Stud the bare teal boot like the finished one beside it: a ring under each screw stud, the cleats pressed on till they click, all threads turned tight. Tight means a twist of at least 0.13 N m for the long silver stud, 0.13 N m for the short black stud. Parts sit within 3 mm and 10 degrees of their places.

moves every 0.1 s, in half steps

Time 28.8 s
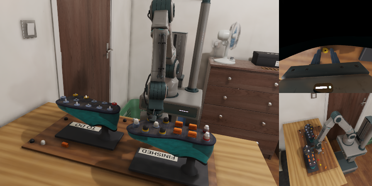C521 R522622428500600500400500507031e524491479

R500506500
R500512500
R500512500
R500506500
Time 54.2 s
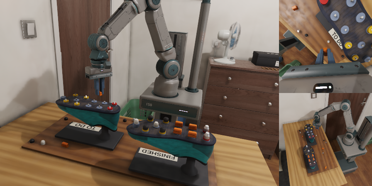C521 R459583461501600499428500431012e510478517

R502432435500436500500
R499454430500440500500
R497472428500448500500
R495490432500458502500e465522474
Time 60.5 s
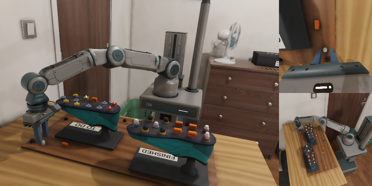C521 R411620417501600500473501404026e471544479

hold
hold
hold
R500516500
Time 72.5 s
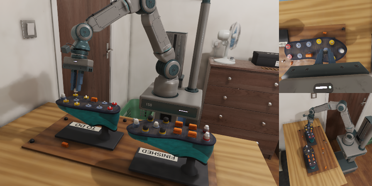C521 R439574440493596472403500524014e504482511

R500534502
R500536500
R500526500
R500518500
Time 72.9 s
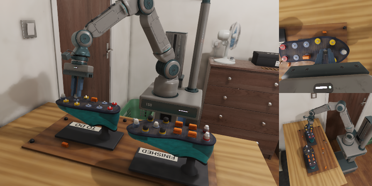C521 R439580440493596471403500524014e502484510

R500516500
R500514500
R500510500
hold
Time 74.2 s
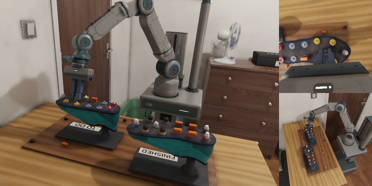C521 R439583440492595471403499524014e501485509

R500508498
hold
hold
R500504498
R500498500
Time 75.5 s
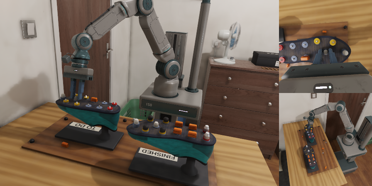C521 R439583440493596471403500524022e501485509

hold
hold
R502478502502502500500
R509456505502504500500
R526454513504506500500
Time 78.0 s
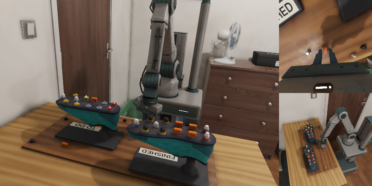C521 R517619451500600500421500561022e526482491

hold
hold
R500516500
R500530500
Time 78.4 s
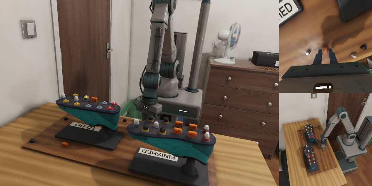C521 R517620451500600500421500561022e526483490

R500526500
R500510500
hold
R500500500500500500478
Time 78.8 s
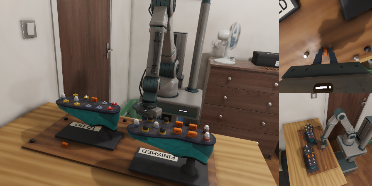C521 R517624451500600500421500561022e525485487

hold
hold
hold
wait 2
R492472501500510500500
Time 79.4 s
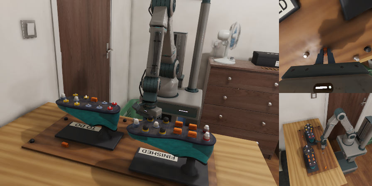C521 R517624451500600500421500561012e525485487

R482440500500524500500
R468414502500534500500
R458402501500542500500
R447394499500550500500
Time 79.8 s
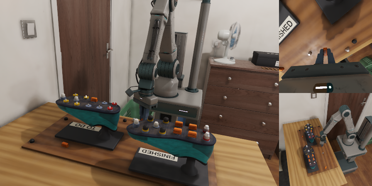C521 R511607451500600500437500578012e529477501

R439390498500554500500
R429394493500556500500
R422400488502558500500
R417412480502558500500
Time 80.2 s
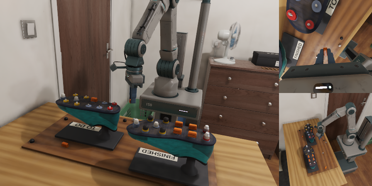C521 R498587450500600499469500595012e532473511

R414428474500556500500
R413454469500550500500
R415476462500546500500
R427498461500538502500e456524455
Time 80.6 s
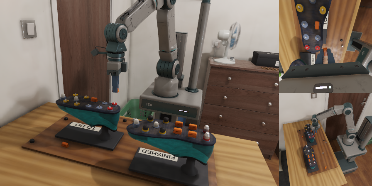C521 R477573443500600500513500599012e526476506

R443510465500528502500
R467510480500516500500
R489504493
hold
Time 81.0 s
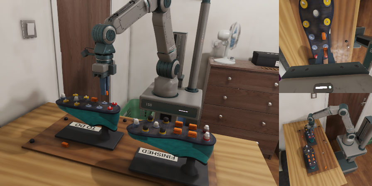C521 R469574438500600500527499596012e521480500

hold
R500520500
R500536500
R500536500
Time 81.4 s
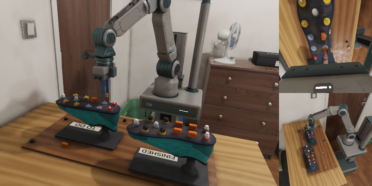C521 R470578438500600500527499596012e520480499

R500526500
R500520500
R500516500
R500512500
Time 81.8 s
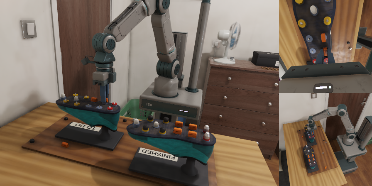C521 R469582438500600500527500596012e519481497

R500512500
hold
hold
R500514500500500500500
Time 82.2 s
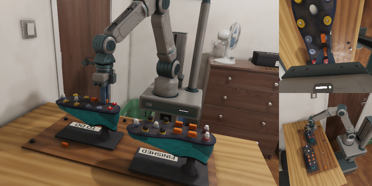C521 R469583438500600500527500596012e519481497

R500522500
R500530500
R502534500
hold
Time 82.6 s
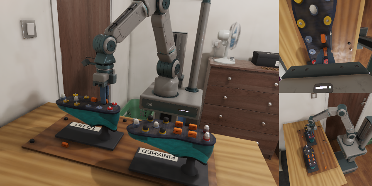C521 R469584438499600499527501596012e518481497

hold
R502522500
R502512500
R502508500
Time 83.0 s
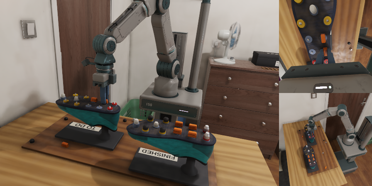C521 R469584438500600500527501596012e519481497

hold
hold
R502502500
R502498500
hold
R502496500
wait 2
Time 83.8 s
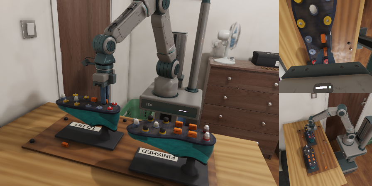C521 R469584438500600500527500596012e519481497

R502496500500500500510
R502496500500500500507
hold
R498500500
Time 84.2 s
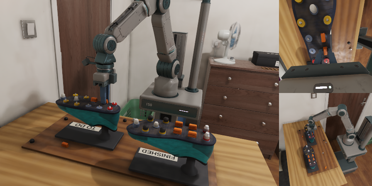C521 R470583438500600500527500596019e519481497

hold
hold
hold
R498476498502514502500
R493454491502528504500
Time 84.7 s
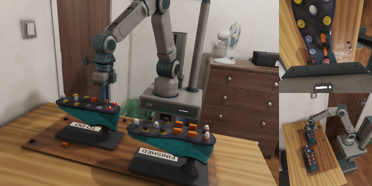C521 R469581438499600500530500595019e520481497

R483448474503540506500
R468456458503550506517
R455470443505560505500
R448484436505564507500
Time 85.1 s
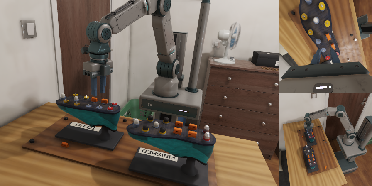C521 R464572431496600503558500582033e519484491

R441502433507566507500
R440518437507568505500
R441538447507568505500
R444556457509566505500
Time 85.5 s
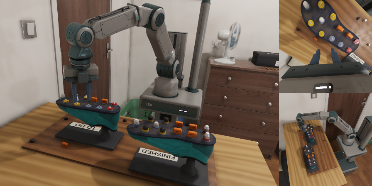C521 R450575416496599511593500538036e511500474

R448576470508564503500
R452592484506560501500
R457600497504554501500
R465604506504548501500
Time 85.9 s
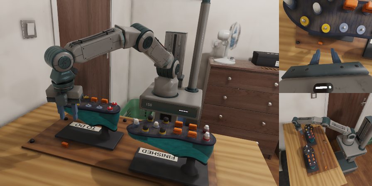C521 R440594412501598518600500494036e500520464

R471602512504540500500
R476596515504534500500
R482582516502528500500
R488564516502522500500
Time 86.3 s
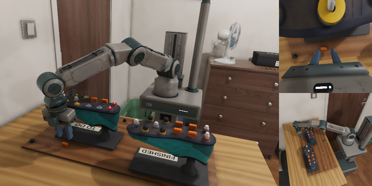C521 R435615415507598520594500467036e494534461

R493534511
hold
R500500500
hold
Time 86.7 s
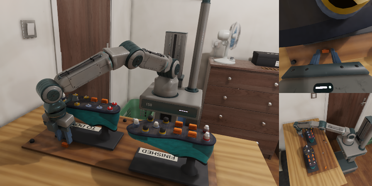C521 R434619417508598520593500463036e492536461

R500502500
R500514500
R500528500500498500500
R500526500
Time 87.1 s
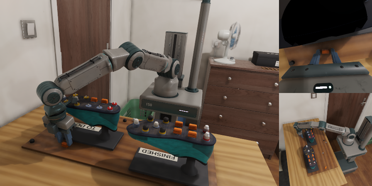C521 R434621417508598520593500463036e492538460

R500510500
hold
R500500500500498500464
hold
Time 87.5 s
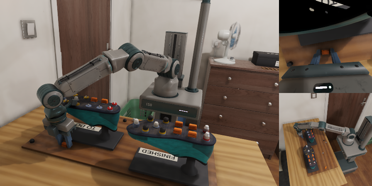C521 R434624417508598520593500464025e492539460

hold
hold
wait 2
R503472496500498500500
R507442489500496500500
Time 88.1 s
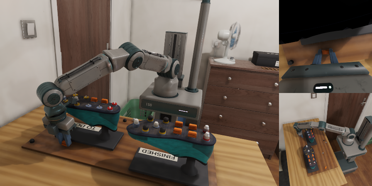C521 R434620416508598520594500465025e492538460

R514416486502494500500
R519404488502494500500
R523394489502494500500
R528388495500492500500
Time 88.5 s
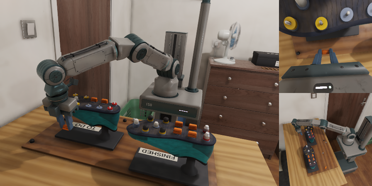C521 R438599413506598521595500470025e496529461

R532390502
R538396511500496500500
R537410522500496500500
R538428531
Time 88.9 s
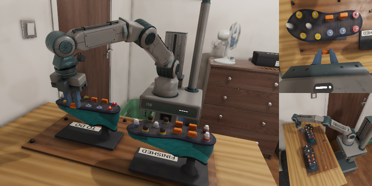C521 R446578416505598521596500473025e504514465

R538452544
R539472552
R535494554e534438542
R528508549498500500500e525450539
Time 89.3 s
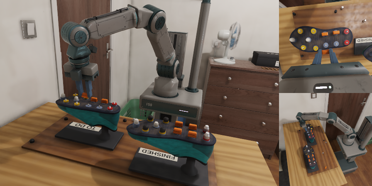C521 R453573426505598521596501473025e513499473

R514508531e515474522
R505502511
hold
hold
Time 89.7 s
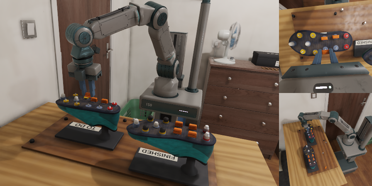C521 R455574430505598520596500473025e515496477

R498518500
R498536498
R500538498
R500526500
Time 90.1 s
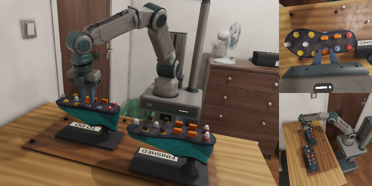C521 R455579430505598520596500473025e514497475

R500518500
R500516500
R500512500
R500510500
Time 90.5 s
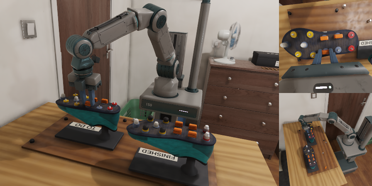C521 R455583430505598520596500473025e514498474

hold
hold
R500514500
R500522502
R500528502
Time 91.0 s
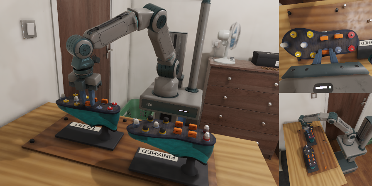C521 R455583430505598520596501474025e514498474

R502534504502500498500
R502534504
R502532504
R502522502
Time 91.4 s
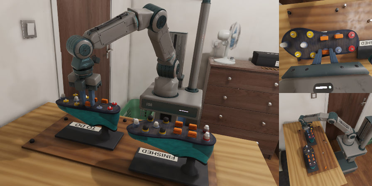C521 R455583430505598520596500474025e514499474

R502510500
R502508500
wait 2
R500502500
R500498500
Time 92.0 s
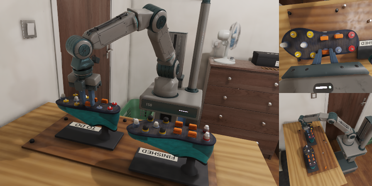C521 R455583430505598520596500474025e514499474

hold
hold
R500496500500500500510
R500496500500500500508
hold
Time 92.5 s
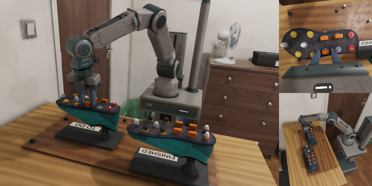C521 R455583430505598520596500473034e514499474

hold
R500502500
hold
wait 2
R500482500498484500500
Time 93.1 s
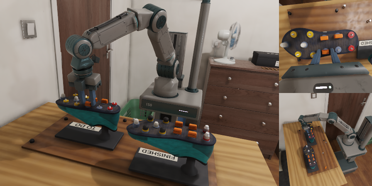C521 R455583430506598520596500473033e514499474

R504462500498466500500
R526454499498446500500
R554460495496428500490
R580470494496414499500
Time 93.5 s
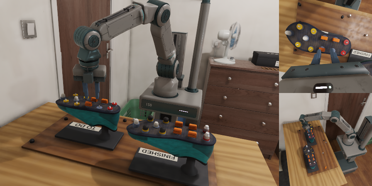C521 R460575429498598519599500511022e520492480

R600484492496406499500
R614502490496404497500
R622514489495404495500
R624524490495404495500
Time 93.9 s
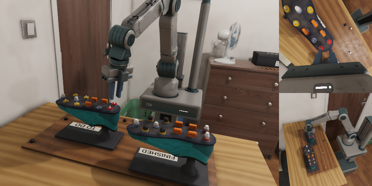C521 R484574427489599510567500574023e531481492

R624530490497404494500
R624536490499404494500
R622542491499404492500
R622546493501402492500
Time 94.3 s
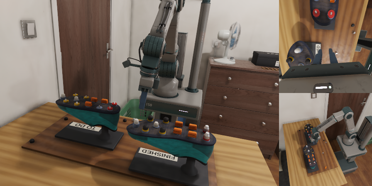C521 R511582425489599500501500600023e537477498

R622546491501402492500
R622550489501404494500
R617554487503404494500e502512469
R616556490505404495500e501520458
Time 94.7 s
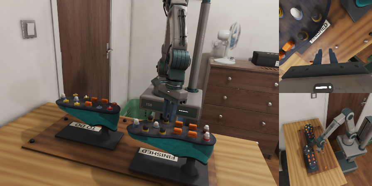C521 R535591424494600496441500581023e540479495

R614558490505404495500
R616562491503402496500
R610564492504404498500
R598564494504408500500
